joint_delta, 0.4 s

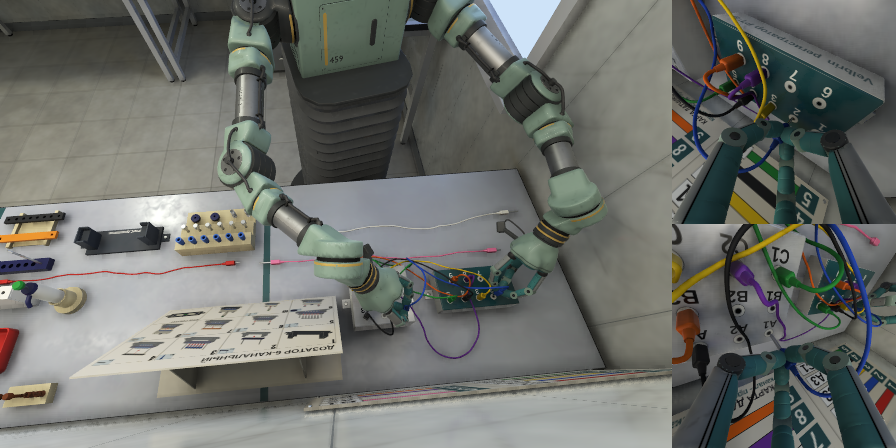R joints 73 20 -61 58 102 -78 -5, 715 -72 127, 34 51 -79, 44 66 61, 3, tips 0 -6 141, 11 3 143, -11 3 143. L joints 73 27 -69 49 111 -69 -20, 733 179 82, 38 -48 -79, -49 62 -61, 2, tips 0 5 141, 11 -2 144, -11 -2 144. Torso joints 348. Base. Camera 802 -242 777, -44 12 -89, 28 96 0

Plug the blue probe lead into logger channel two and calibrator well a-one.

R493489503475495510477509t500501500i470494478m528494480 L495487506472502503478508t500489493i475511482m524510483 B500500500
